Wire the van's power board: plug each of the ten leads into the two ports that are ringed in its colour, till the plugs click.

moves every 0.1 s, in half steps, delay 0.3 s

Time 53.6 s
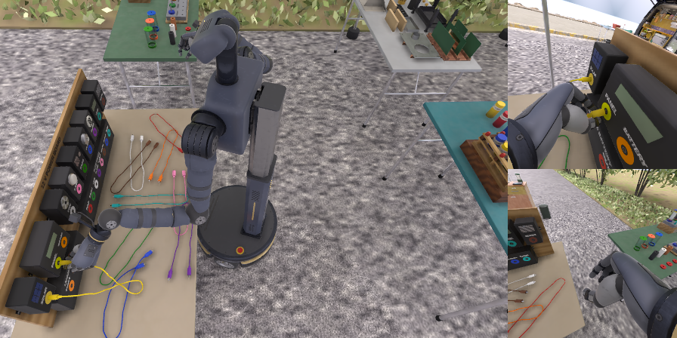C555 R424733582470585457418500557013t515527624i516567626m506543574r490540566l478539560e524739580 L353767331424565495493500600004t515467625i516440627m506456574r490460566l479461559e458769383

Lm500500497r500500497l501499497
Lm500500497
Lm500500497r500500497
Lm500500497r500500497l500500498
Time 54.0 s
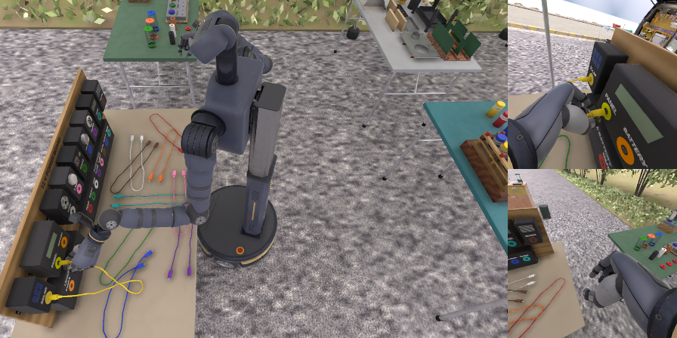C555 R423733582470585457418500557013t515527624i516567626m506543574r490540566l478539560e524739580 L353768331424565495493500600002t515466624i516442626m506456571r490460563l479461557e458769383

hold
L500498500499500498500m500500497r500499497l500500498
L500496502500498492500
L500494502501498486500
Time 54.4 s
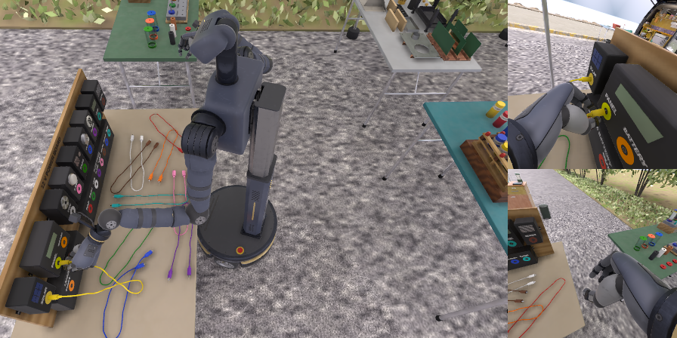C555 R423733582470585457418500557013t515527624i516567626m506543574r490540566l478539560e524739580 L353768331424565495493500600002t515466624i516442626m506456567r490460559l479460553e458769383

L500494502501498486500t501483494m500499498r499499499l500499499
L500494500500498490500
hold
L500498500500500498500m500500499r500498499l500499500
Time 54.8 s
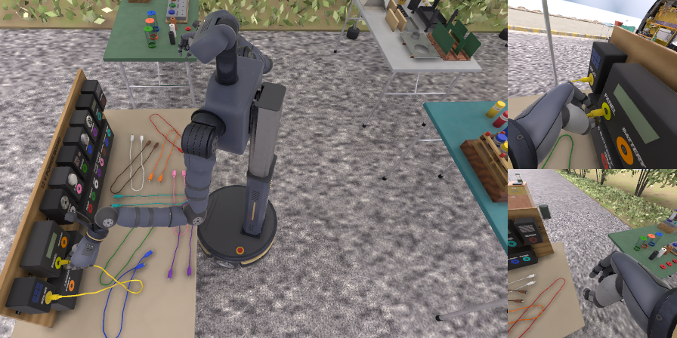C555 R423733582470585457418500557013t515527624i516567626m506543574r490540566l478539560e524739580 L353767331429570494492500600002t515466624i516442626m507456565r490459557l479460552e456769382

hold
hold
L500502502500496500500t503475490i505525489
L498504501500494500500t504471487i506530485
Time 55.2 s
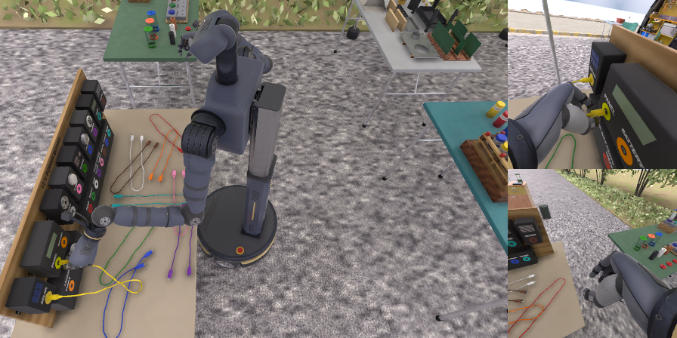C555 R423733582470585457418500557013t515527624i516567626m506543574r490540566l478539560e524739580 L353767331431572494491500600002t515466624i516442626m507455563r490457556l478459551e454768381

L495502503500492500500t504470487
L491500502500492500500i506530485
L489500502500492500500
L487500501500492500500
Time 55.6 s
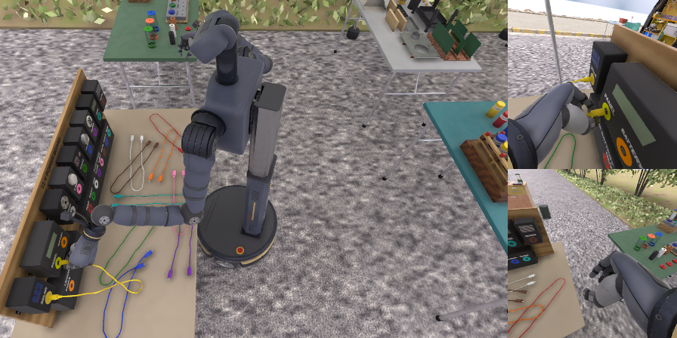C555 R424733582470585457418500557013t515527624i516567626m506543574r490540566l478539560e524739580 L353767331432573492489500599001t515465624i516442626m507455563r490457556l478458551e453768382

hold
L489500502
hold
hold
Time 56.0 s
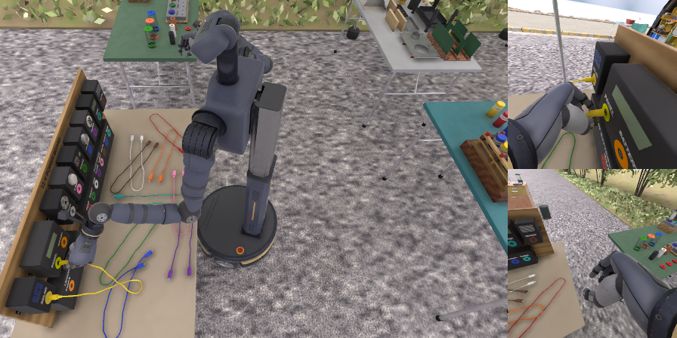C555 R424733582470585457418500557013t515527624i516567626m506543574r490540566l478539560e524739580 L353767331433573488482500598001t512464624i516442626m507455563r490457556l478458551e450768384

L487502503500498502500t508472487
L485502505500496502500e490498500
L485502505500496500500
L485502505500498500500t509472488
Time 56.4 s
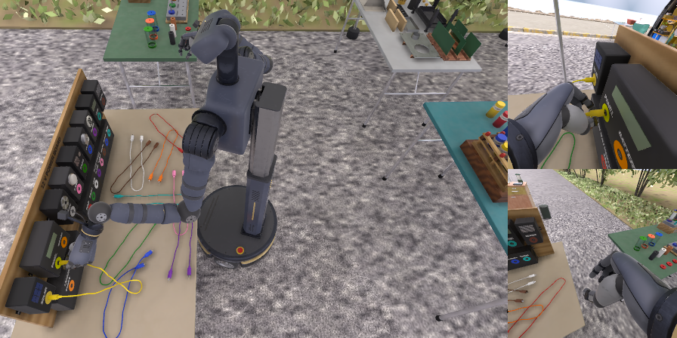C555 R424733582470585457418500557013t515527624i516567626m506543574r490540566l478539560e524739580 L353767331433573487481500598001t512464624i516442626m507455563r490457556l478458551e449768384

hold
Lt510472488
L485500503
hold
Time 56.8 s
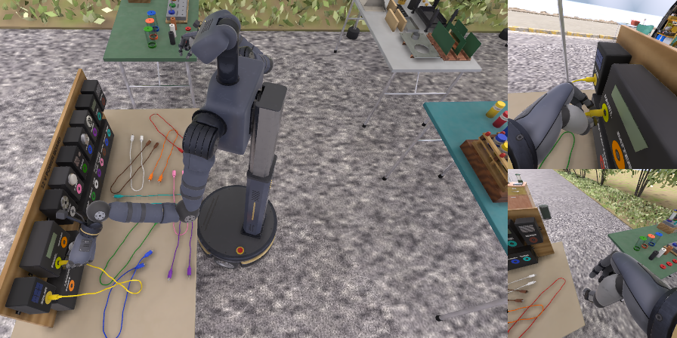C555 R424733582469585457418500557013t515527624i516567626m506543574r490540566l478539560e524739580 L352767331433573485478500598000t511463623i516441626m507455563r490457556l478458551e448768384

L485500503500500502500
L483500504500498502500t511472487
L481500504500496500500
L479500503
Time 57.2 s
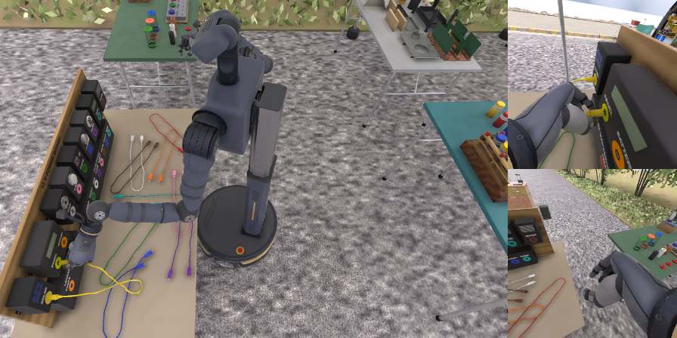C555 R424733582469585457418500557013t515527624i516567626m506543574r490540566l478539560e524739580 L352767331433573485478500598000t512463623i516442626m507455563r490457556l478458551e448768384

L479502503500498502500t507472487
L479502503
hold
hold
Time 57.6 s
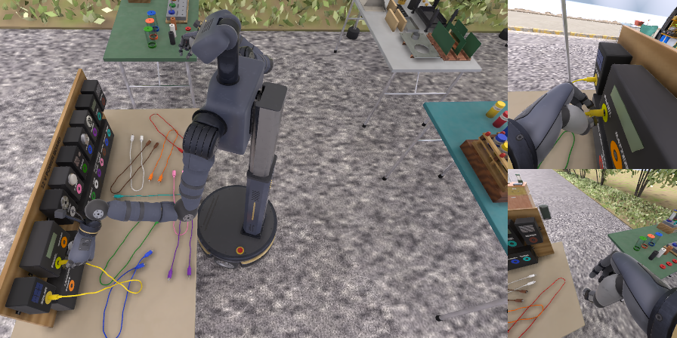C555 R424733582469585457418499557013t515527624i516567626m506543574r490540566l478539560e524739580 L352767331434573483475500597000t511463623i516441626m507455563r490457556l478458551e446768385

hold
hold
L480502508500500500500
L477502509500498500500
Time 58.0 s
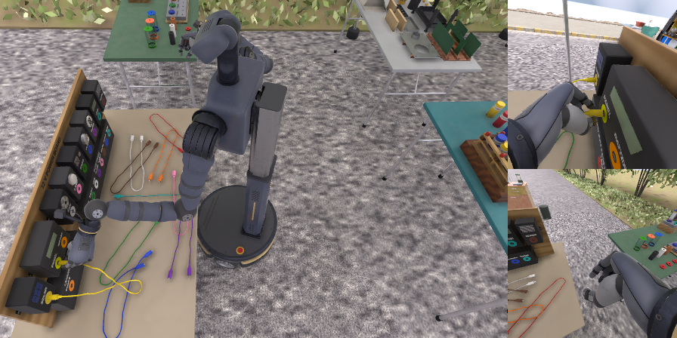C555 R424733582469585457418499557013t515527624i516567626m506543574r490540566l478539560e524739580 L351767331434573482474500596000t509462622i516441626m507455563r490457556l478458551e446768386

L475502509500498502500
hold
L476502507501502502500
hold
hold
